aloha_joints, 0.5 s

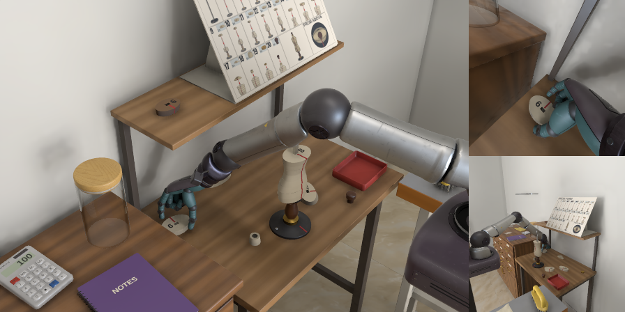R joints -24 75 -21 61 -92 -28 120, 720 246 27, -8 30 -95, 96 27 0, 49, tips 15 3 125, 15 90 125, 6 44 74, -10 40 66, -22 39 60. Torso joints 665. Base. Camera -146 976 1070, 54 -59 -60, -74 -67 0
[-0.426, 1.303, -0.367, 1.067, -1.607, -0.487, 2.096, 0.51, 0.015, 0.003, 0.125, 0.015, 0.090, 0.125, 0.006, 0.044, 0.074, -0.010, 0.040, 0.066, -0.022, 0.039, 0.060, 0.665, 0.000, 0.000, 0.000]

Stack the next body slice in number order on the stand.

[-0.418, 1.326, -0.354, 1.055, -1.586, -0.475, 2.069, 0.49, 0.015, 0.004, 0.125, 0.015, 0.090, 0.126, 0.005, 0.044, 0.074, -0.010, 0.040, 0.067, -0.021, 0.039, 0.060, 0.665, 0.000, 0.000, 0.000]
